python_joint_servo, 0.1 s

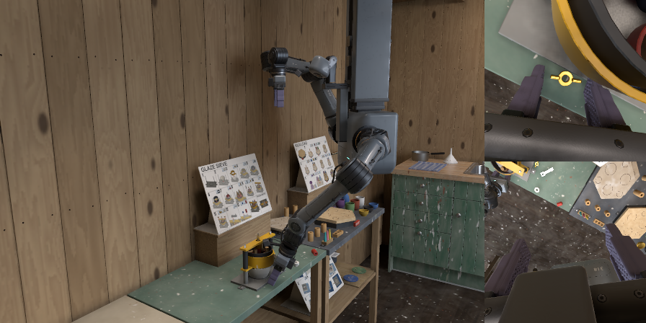R joints 157 -1 -141 69 80 104 -64, 392 5 693, 0 0 -100, 0 -100 0, 94. L joints 76 62 -123 103 -21 -21 -82, 460 323 22, 39 -15 -91, -36 -93 0, 49. Torso joints 755. Base. Camera 632 1813 774, -4 -98 -18, -100 4 -2
right.servo_j([2.746, -0.011, -2.467, 1.206, 1.392, 1.810, -1.117])
right.gripper.move(0.094)
left.servo_j([1.331, 1.074, -2.155, 1.797, -0.365, -0.359, -1.431])
left.gripper.move(0.049)
torso.move(0.755)
base.move(0.000, 0.000, 0.000)

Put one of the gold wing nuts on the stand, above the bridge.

left.gripper.move(0.009)
